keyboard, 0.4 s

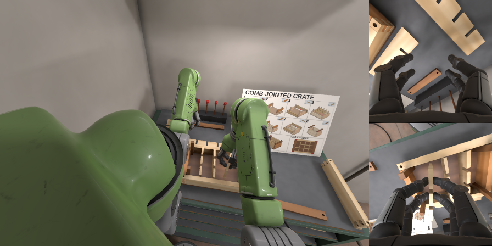R 176 513 311, 0 100 0, -91 0 40, 2, tips 18 -8 146, 18 10 146, -18 9 146, -18 -9 146. L 21 549 576, 0 100 0, -57 0 82, 69, tips 18 42 146, 18 -43 146, -18 -42 147, -18 42 147. Base. Head 56 44. Camera 650, 0 70 72, 100 0 0

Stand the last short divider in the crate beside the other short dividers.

R> d2 f26 s1 q4 x2 L> x1
